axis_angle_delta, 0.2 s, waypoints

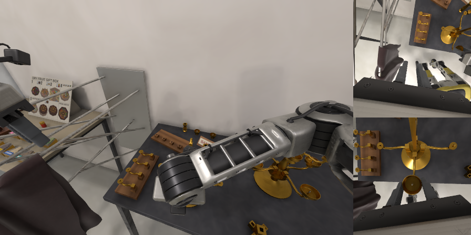R 333 -1 156, 34 -1 -94, -5 -100 -1, 46. L 335 300 371, 19 -7 -98, -34 -94 0, 24. Base. Head 1 33. Camera 129 2 558, 84 2 -54, 2 -100 0

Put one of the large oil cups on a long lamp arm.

right position: 0.0 0.0 -1.1; rotation: 0.87 -0.24 0.44 0.1; gripper: 3.6
left position: 0.0 0.0 0.0
base: 0.0 0.0 0.0
head: -0.1 0.0
